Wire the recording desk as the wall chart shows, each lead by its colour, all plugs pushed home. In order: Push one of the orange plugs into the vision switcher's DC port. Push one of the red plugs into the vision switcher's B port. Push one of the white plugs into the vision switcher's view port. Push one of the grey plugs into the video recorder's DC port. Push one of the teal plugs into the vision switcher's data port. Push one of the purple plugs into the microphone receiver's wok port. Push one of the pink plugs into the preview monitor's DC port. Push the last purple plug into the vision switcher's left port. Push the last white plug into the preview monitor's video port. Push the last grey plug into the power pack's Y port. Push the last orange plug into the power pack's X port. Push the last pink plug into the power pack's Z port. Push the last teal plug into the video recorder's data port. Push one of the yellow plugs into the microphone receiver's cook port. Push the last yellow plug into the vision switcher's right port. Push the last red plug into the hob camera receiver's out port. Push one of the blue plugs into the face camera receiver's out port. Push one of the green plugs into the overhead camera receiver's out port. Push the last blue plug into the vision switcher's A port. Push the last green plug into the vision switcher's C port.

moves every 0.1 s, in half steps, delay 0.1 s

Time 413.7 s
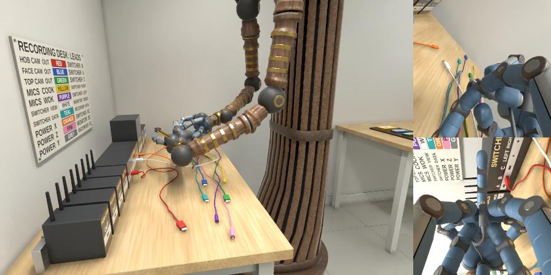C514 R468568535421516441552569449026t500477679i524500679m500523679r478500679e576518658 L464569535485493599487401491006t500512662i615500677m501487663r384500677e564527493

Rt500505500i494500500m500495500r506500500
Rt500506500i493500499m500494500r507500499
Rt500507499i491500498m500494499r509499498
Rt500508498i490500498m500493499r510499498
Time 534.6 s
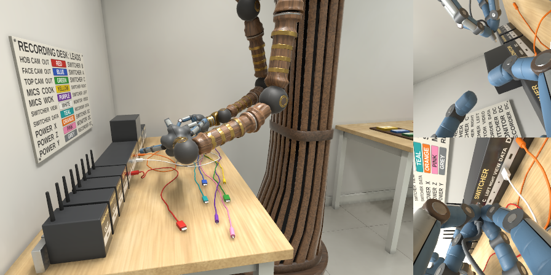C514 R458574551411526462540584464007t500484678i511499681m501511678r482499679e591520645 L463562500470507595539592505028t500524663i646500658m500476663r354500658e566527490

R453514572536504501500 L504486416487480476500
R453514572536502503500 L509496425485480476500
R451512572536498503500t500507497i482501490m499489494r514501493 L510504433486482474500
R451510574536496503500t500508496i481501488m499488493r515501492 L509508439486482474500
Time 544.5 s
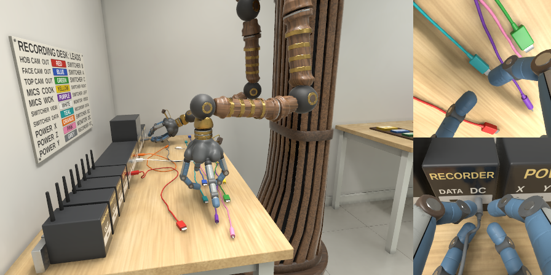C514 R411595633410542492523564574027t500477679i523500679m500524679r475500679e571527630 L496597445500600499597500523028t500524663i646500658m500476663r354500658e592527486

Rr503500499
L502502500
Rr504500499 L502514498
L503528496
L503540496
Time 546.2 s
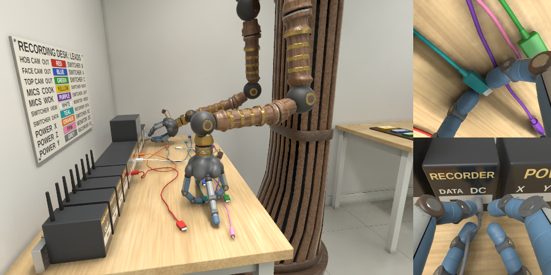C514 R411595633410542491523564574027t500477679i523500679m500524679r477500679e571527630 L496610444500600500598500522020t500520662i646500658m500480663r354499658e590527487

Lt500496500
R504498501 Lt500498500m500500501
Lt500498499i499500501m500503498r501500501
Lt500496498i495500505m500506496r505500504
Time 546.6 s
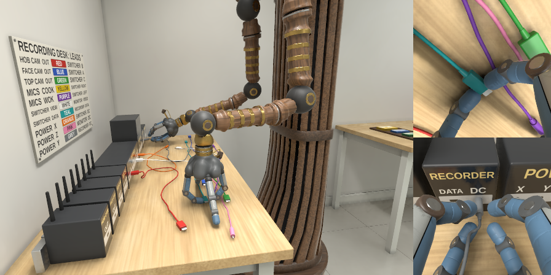C514 R411595633410542491523564574027t500477679i523500679m500524679r477500679e571527630 L496610444500600500598500522014t500517663i646500658m500483663r354500658e590527487

Li493500506r510500508
Li491500508r508500507
Lt500497498i489500509r508500506
Li489500509r508500506
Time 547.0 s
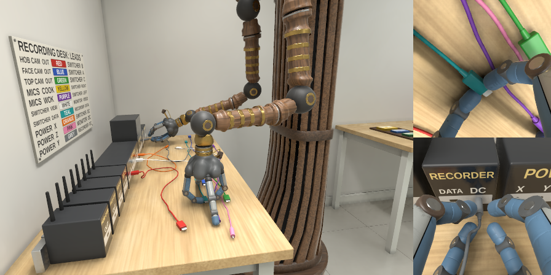C514 R411595633410542491523564574027t500477679i523500679m500524679r477500679e571527630 L496610444500600500598500522013t500516662i643500660m499484662r361500663e590527487

Rr502500498
Li489500508r508500506
hold
L502504498i488499509r508500506
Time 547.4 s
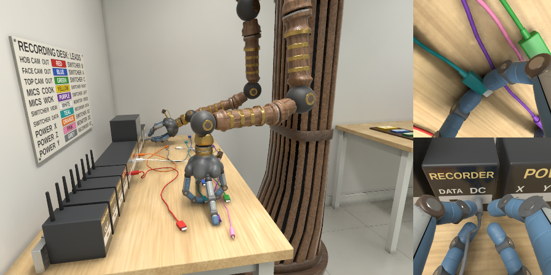C514 R411595633410542492523564574027t500477679i523500679m500524679r476500679e571527630 L496610444500600500598500522013t500516662i641501662m499484662r363500665e590527487

L505500497
Rr503500499 L505494497
L504488499
L504482499
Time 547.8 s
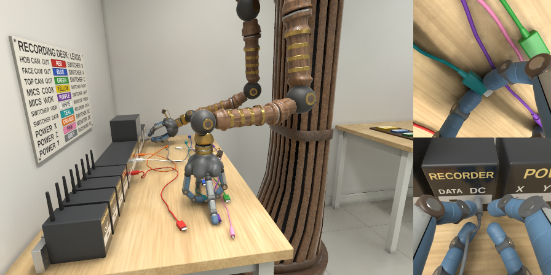C514 R410595633410542492523564574027t500477679i523500679m500524679r476500679e571527630 L496609444500600501598500522013t500516662i635500667m499484662r367500668e590527487

L502474498
Rr503500499 L502470500
L502466500
L502468500
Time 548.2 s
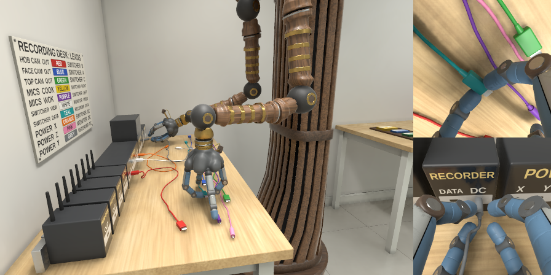C514 R411595633410542492523564574027t500477679i523500679m500524679r477500679e571527630 L496603444500600500598500522013t500516662i626500673m499484662r370500671e591527486

L502480500
hold
L502498500
hold
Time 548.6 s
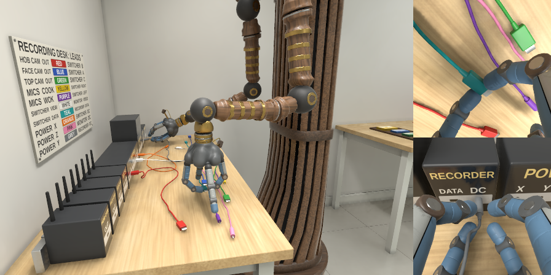C514 R411595633410542491523564574027t500477679i523500679m500524679r477500679e571527630 L496599444500600500598500522013t500516662i626500673m500484662r370500671e591527486

Rr503501498
hold
R510492499500500498500t500496500i504500500m500504500r499500498 L499494506502502502500t500495497m500508495
R526480500501500494500r498500498 L497488518501508508500t500495496m500510494
R544466501502500488500r498500498e545494497 L494480529500516516500
R559454501502500484500 L492476537499520520500t500494496m501509494
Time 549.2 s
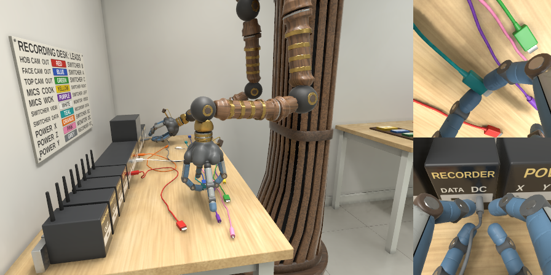C514 R413594633411544492524563574033t500474679i526500679m500526678r474500679e573526629 L495598445497600500598503519012t500516662i626500673m499485662r370500671e593527486

R567448500502500484500r499500499 L492472543500522524500
R574444495500500484500 L489472547500524526500e560486481
R577442483498498488500r501500500 L487472549502526527500e558484480
R575448459490498502500e580476504 L484472550504526527500
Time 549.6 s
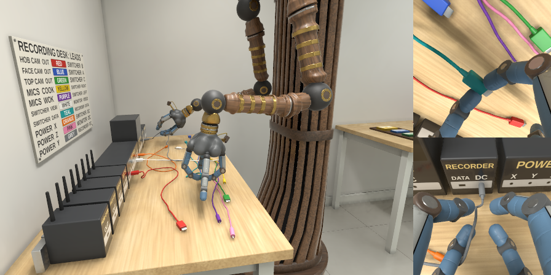C514 R429582632417556493532558575035t500473679i527500679m500528679r472500677e592523629 L492592456479598501598521500012t500516662i626500673m500485662r370500671e609523482

R570456438479498517500r501500501e584468508 L487472549506526527500
R563460429474498522500r500500501e579466510 L487474549508526527500
R557460428470500522500 L487474549508526527500
R547464430468502522500 L485476548510524526500
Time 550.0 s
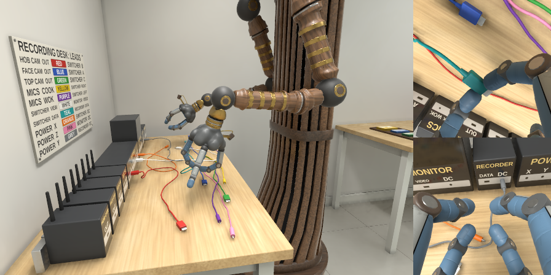C514 R442573621413547486526569567035t500473679i527500679m500528679r473500678e605518629 L488586466463593510591538485012t500516662i626500673m500485662r371500671e616520480

R536472435467502519500 L485478548512524526500
R525478441465502517500 L485478548512526526500
R519486442463502515500 L485480548512526526500
R511492443462500511500 L483482548515526524500
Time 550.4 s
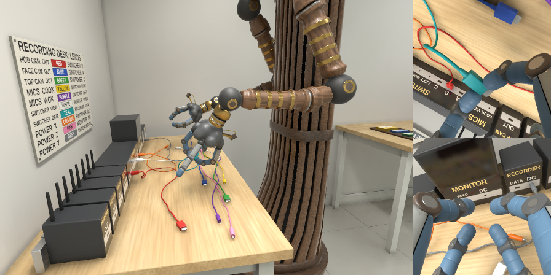C514 R450566606407531479517586548035t500473679i527500679m500528679r473500679e613513635 L485581477450583524579555472012t500516662i626500673m500485662r371500671e622517477

R507498440463498507500 L483482548517526523500
R505500438463498503500 L483484548517524523500
R508504434464498501500 L485486548517524523500
R510506433464496499500 L485486546519526521500
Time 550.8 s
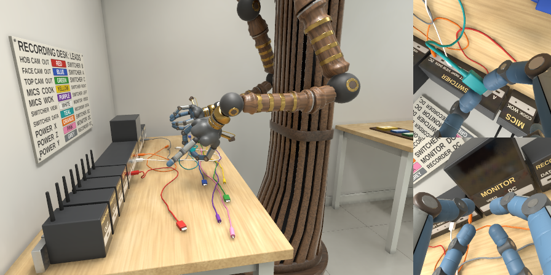C514 R452564591406518471513598518035t500473679i527500679m500528679r473500679e605512651 L480576490443568545559573466012t500516662i626500673m500485662r371500671e622517473

R514504431464494495500e461506529 L483486546521526519500
R520504432465492493500e469506520 L481488548521526519500
R524504431465492491500e471504518 L480490550521524519500
R530504432468490487500e471502518 L482490550522524517500
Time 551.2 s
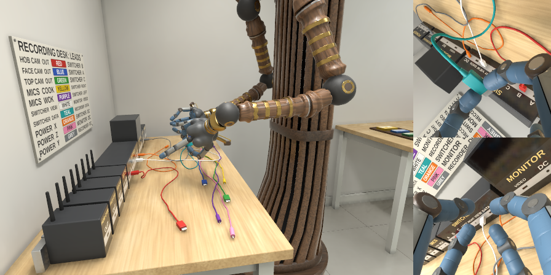C514 R455565578408513464516599495035t500473679i527500679m500528679r473500679e599513655 L476573499444554563543584467012t500516662i626500673m500485662r371500671e617518472

R534502432468490485500 L482490550522524515500
R542502435470488483500 L482492550524526514500
R546500436470488483500 L480494550525524512500
R549498441470488481500 L480494550525524510500
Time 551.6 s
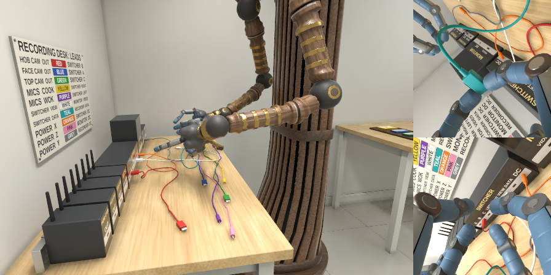C514 R462566562412513454528592473035t500473679i527500679m500528679r473500679e594514658 L473571511452535581527593476012t500516662i626500673m500485662r371500671e605523475

R553498441471488479500 L480494552525526510500
R557498444473488480500 L480496552525526510500
R554496449475488480500 L480498554525524508500
R544496462480490483500 L482500554526524504500
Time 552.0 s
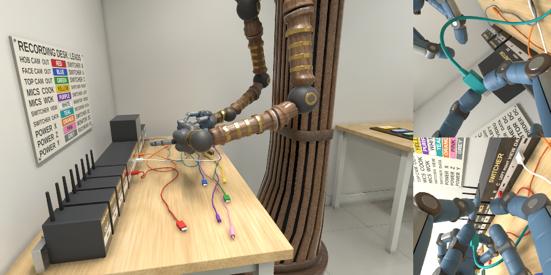C514 R474566549418514444544579456035t500473679i527500679m500528679r473500679e591513662 L468569522466515593516598490012t500516662i626500673m500485662r371500671e588527482

R532498474487492490500 L482500550526524504500
R518498489495494495500 L486500540520518503500
L490498527512512502500
R502498500500500500500 L498498512504508501500m498509494
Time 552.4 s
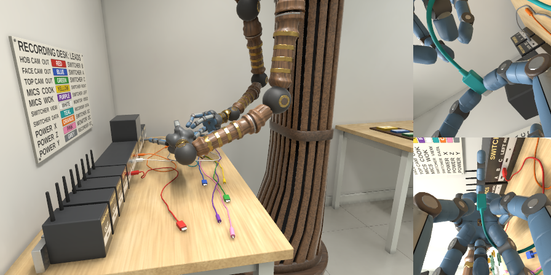C514 R481566543423516438553569451035t500473679i527500679m500528679r473500679e588512665 L465569533482495598513599507012t500516662i626500673m500485662r371500671e567527493

R504500499 L501498504
hold
hold
hold
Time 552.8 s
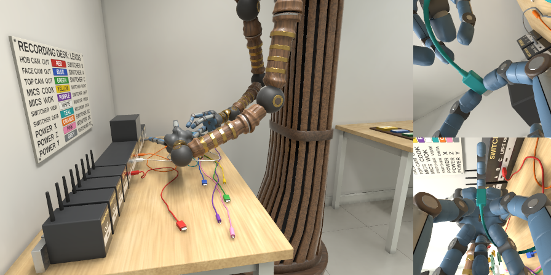C514 R481566543423516438553569451035t500473679i527500679m500528679r473500679e589512665 L464569535485493599513599509012t500516662i626500673m499485662r371500671e563527495

hold
R500500500
hold
hold
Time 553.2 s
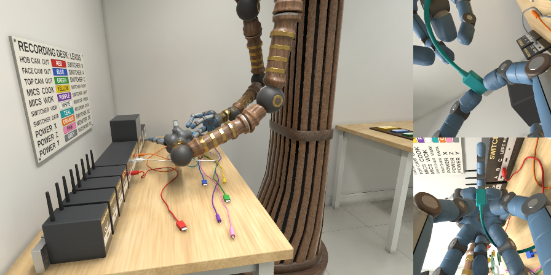C514 R481566543423516438553569451035t500473679i527500679m500528679r473500679e588512665 L464569535485493599513599509012t500516662i626500673m499485662r371500671e563527495

hold
hold
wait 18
Lm500509494
hold
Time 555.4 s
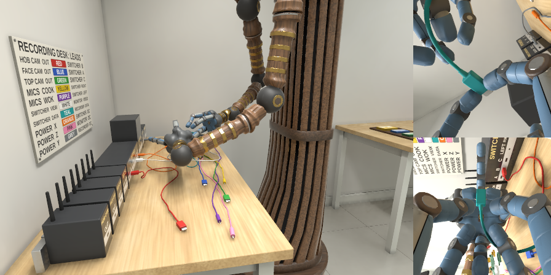C514 R481566543423516438553569451035t500473679i527500679m500528679r473500679e588512665 L464569535485493599513599509012t500516662i626500673m499485662r371500671e563527495

hold
hold
hold
hold
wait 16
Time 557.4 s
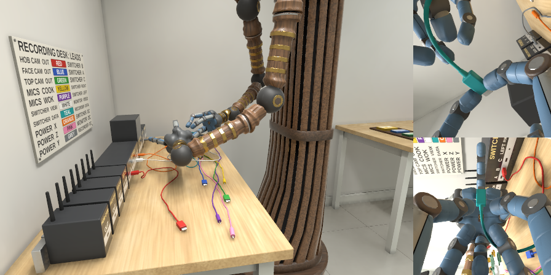C514 R481566543423516438553569451035t500473679i527500679m500528679r473500679e588512665 L464569535485493599513599509012t500516662i626500673m500485662r371500671e563527495

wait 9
R491500493
R482502485498502500500
R475502480498504502500
R471502477
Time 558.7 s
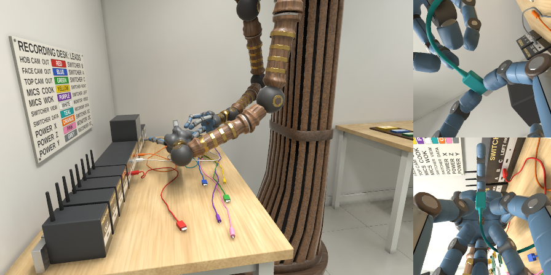C514 R477567540422515439552569450035t500473679i527500679m500528679r473500679e586515661 L464569535485493599513599509012t500516662i626500673m499485662r371500671e563527495

R475504480500502500500
R480502483t500502500i498500500m500498500r502500500
R482502485t500503499i496500499m500496499r503500499
R484502485t500501500i498500500m500499500r501500500
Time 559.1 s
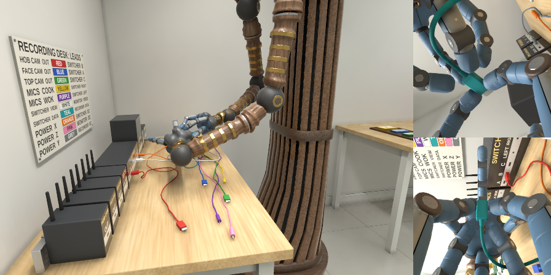C514 R472567537422514440552569449033t500474679i527500679m500527679r474500679e585517657 L464569535485493599513599509012t500516662i626500673m499485662r371500671e563527495

R491502491t500503499i496500499m500497499r503500499
Rt500500501i500500501m500500501r500500501
hold
hold
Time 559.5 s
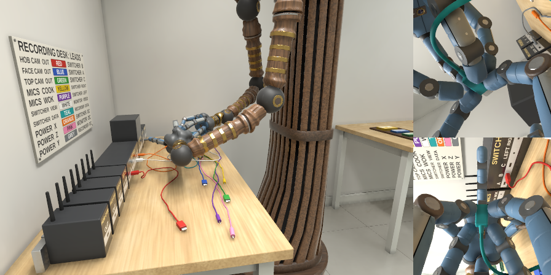C514 R470568535422515440552569449030t500475679i524500679m500525679r475500679e583518654 L464569535485493599513599509012t500516662i626500673m499485662r371500671e563527495

Rt500499500i501500500
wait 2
R502498502t500505500i495500500m500495500r504500500
Rt500511500i490500500m500490500r510500500
Rt500503498i496500498m500496498r504500498
Rt500506497i491500496m500490496r510500496
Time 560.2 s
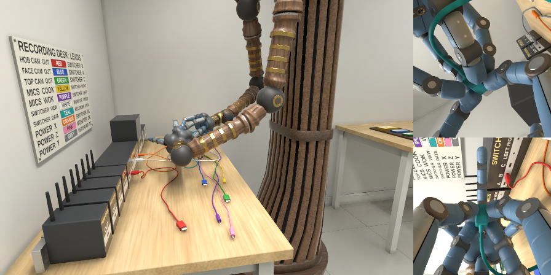C514 R470568535422515440552569449019t500481679i520500680m500520680r480500680e584518655 L464569535485493599513599509012t500516662i626500673m499485662r371500671e563527495

hold
Rt500504499i494501498m500493498r507500498
Rt500504499i494501498
R502498500r507500497
R501498504
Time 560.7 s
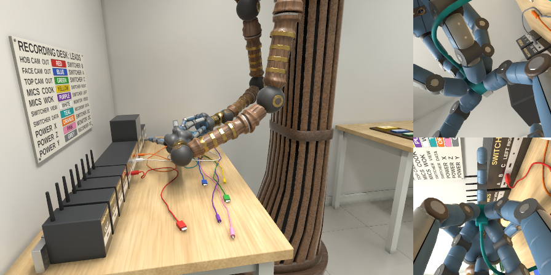C514 R470568535422515440552569449017t500482678i518499678m501518679r481500679e584518655 L464569535485493599513599509012t500516662i626500673m499485662r371500671e563527495

R501498506m499493497
hold
R500500502
hold
